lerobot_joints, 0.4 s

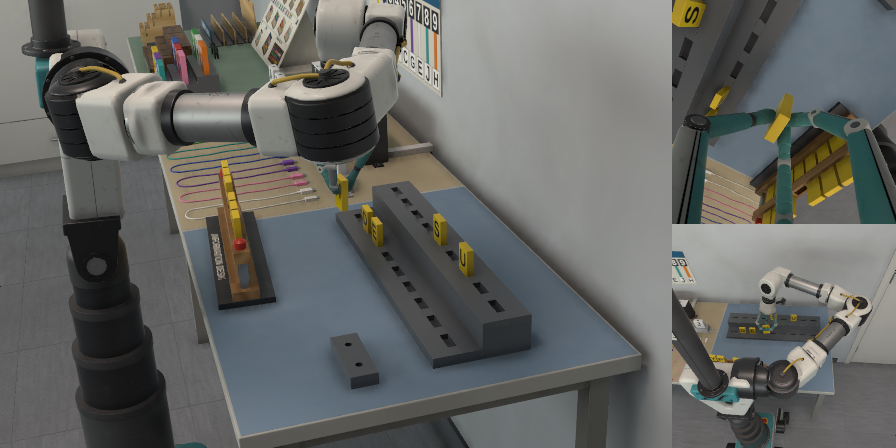R joints 100 47 -89 114 -78 86 63, 417 -78 192, -4 15 -99, -100 -8 2, 6, tips 0 -16 199, 5 3 198, -5 3 199. Torso joints 326. Base. Camera 70 -1542 813, 21 89 -42, 97 -25 -6
{"j1.pos": 100.3, "j2.pos": 46.5, "j3.pos": -89.3, "j4.pos": 114.3, "j5.pos": -78.2, "j6.pos": 86.0, "j7.pos": 63.4, "grip.pos": 4, "thumb_x.pos": 0.0, "thumb_y.pos": -16.4, "thumb_z.pos": 199.4, "index_x.pos": 5.4, "index_y.pos": 3.3, "index_z.pos": 197.6, "middle_x.pos": -5.0, "middle_y.pos": 3.2, "middle_z.pos": 198.6, "t1.pos": 326.2, "forward.pos": 0.0, "left.pos": 0.0, "turn_left.pos": 0.0}

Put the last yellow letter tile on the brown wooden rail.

{"j1.pos": 103.9, "j2.pos": 32.4, "j3.pos": -87.5, "j4.pos": 124.6, "j5.pos": -78.9, "j6.pos": 82.4, "j7.pos": 93.9, "grip.pos": 0, "thumb_x.pos": 0.0, "thumb_y.pos": -1.6, "thumb_z.pos": 194.3, "index_x.pos": 2.5, "index_y.pos": -5.7, "index_z.pos": 195.6, "middle_x.pos": 2.3, "middle_y.pos": -8.9, "middle_z.pos": 193.7, "t1.pos": 326.2, "forward.pos": 0.0, "left.pos": -0.2, "turn_left.pos": 0.0}
